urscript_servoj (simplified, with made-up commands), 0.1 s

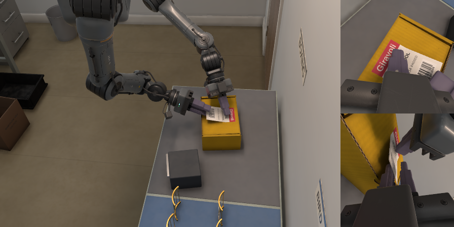R joints -13 -8 -57 54 76 6 -64, 314 -61 112, 91 -30 -30, 31 -1 95, 15. L joints 15 17 -56 74 -28 -13 13, 392 -71 103, 23 -71 -66, -95 -30 -1, 0. Torso joints 658. Base. Camera 251 -1068 1142, -6 70 -72, 100 -1 -9
right: servoj([-0.2214, -0.1360, -1.0007, 0.9440, 1.3320, 0.1060, -1.1086])
right: rq_move(214)
left: servoj([0.2588, 0.3017, -0.9808, 1.2970, -0.4826, -0.2344, 0.2240])
left: rq_move(255)
set_torso([0.658])
set_base([0.000, 0.000, 0.0000])

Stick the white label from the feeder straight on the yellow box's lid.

right: servoj([-0.2224, -0.1350, -1.0013, 0.9473, 1.3327, 0.1051, -1.1099])
left: servoj([0.2589, 0.3003, -0.9835, 1.2892, -0.4836, -0.2395, 0.2238])
left: rq_move(254)
set_base([0.000, 0.000, -0.0002])
